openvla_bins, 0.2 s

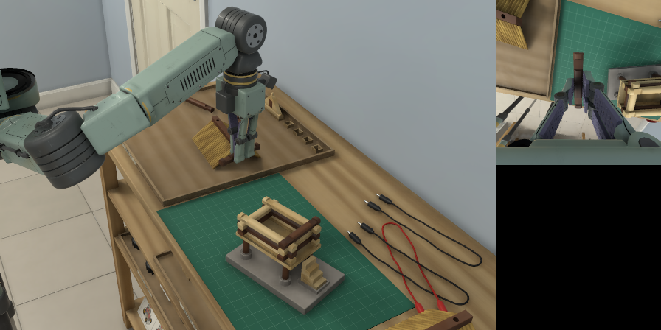R -16 -32 1167, -1 83 56, 66 43 -61, 13. Base. Camera 779, 1 -83 -56

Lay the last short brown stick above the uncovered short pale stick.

138 146 94 128 123 125 1 128 128 128
